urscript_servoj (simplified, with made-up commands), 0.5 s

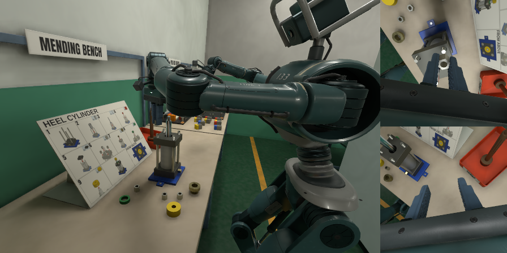R joints 104 74 -88 117 -78 63 -1, 468 -241 309, 45 45 -77, 71 -71 0, 49. L joints 90 17 -77 75 -94 104 115, 523 64 240, 0 1 -100, 83 -55 -1, 17. Torso joints 401. Base. Camera 255 674 430, 22 -93 -30, -97 -24 5
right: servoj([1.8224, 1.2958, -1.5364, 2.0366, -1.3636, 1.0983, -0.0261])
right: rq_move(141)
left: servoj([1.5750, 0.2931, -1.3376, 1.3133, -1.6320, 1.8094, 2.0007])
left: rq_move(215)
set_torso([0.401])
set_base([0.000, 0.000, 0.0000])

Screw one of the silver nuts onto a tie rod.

left: servoj([1.5613, 0.2912, -1.3439, 1.3187, -1.6411, 1.7940, 2.0073])
left: rq_move(254)
